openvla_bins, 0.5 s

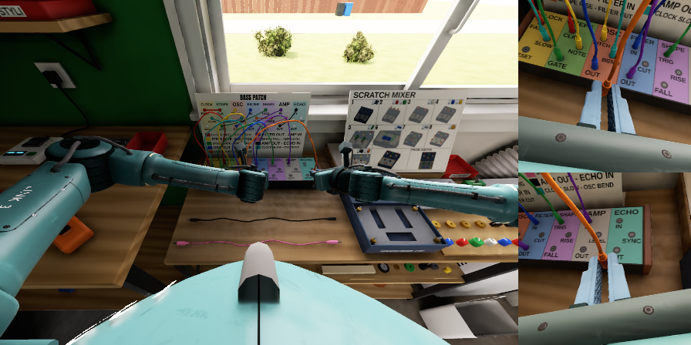R 188 2 593, -22 -13 97, 96 -19 19, 9. L -46 13 590, -13 -7 99, 99 -1 13, 9. Base. Head 0 46. Camera 559, 0 -70 -72

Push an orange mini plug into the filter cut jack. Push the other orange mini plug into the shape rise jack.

128 128 128 128 128 128 0 177 110 161 142 126 111 1 128 128 128 128 128
